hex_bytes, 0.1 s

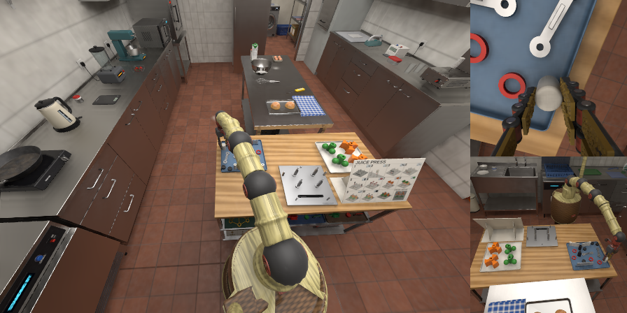R -90 924 853, 0 100 0, -92 0 -39, 33. Base. Camera 1792, 0 78 62, 100 0 0

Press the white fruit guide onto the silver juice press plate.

7FE7FF775800800800FFF800800800
